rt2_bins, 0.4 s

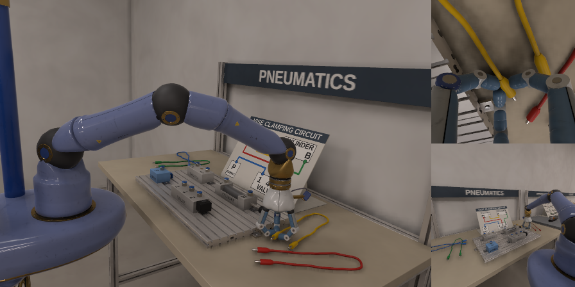R 579 -283 6, 1 -5 -100, -66 -75 3, 10, tips 0 -13 130, 13 9 133, -10 0 129. Base. Camera 5 -887 461, 49 84 -23, 87 -50 6

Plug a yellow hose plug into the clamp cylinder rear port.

0 128 131 164 129 127 128 255 128 130 128 128 128 128 128 128 128 128 128 128
